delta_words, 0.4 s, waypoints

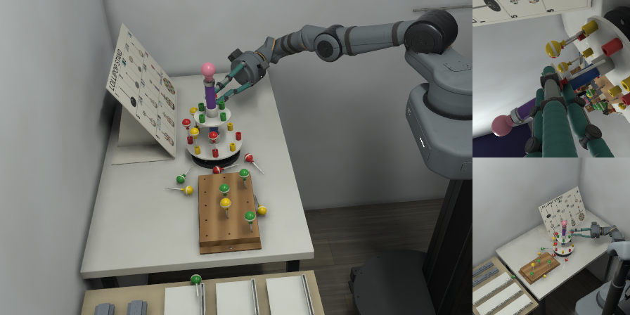R -101 757 1221, -63 10 -77, -10 97 20, 24. Base. Camera 906, -3 63 78, 100 4 0

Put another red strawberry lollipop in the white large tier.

R left 6 down 3 near 2 tipnear 1 tipleft 4 close 8 B500500500
